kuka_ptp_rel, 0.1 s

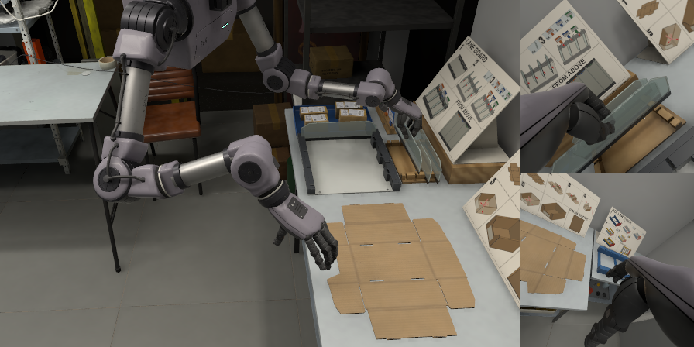R joints -2 40 120 31 -75 19, 468 -407 270, 0 0 -100, 100 0 0, 96, tips 15 -12 123, 26 105 124, 5 106 125, -16 106 122, -40 102 103. L joints 15 10 75 -3 -50 19, 582 382 107, 8 2 -100, -95 -29 -8, 0, tips 15 -42 123, 21 -54 126, 5 -53 124, -11 -51 121, -29 -50 109. Torso joints 612. Base. Camera 685 -1134 1016, -32 74 -59, 93 38 -2

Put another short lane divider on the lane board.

L: PTP_REL {A1 -0.57, A2 0.28, A3 3.21, A4 0.32, A5 -2.64, A6 -0.06}
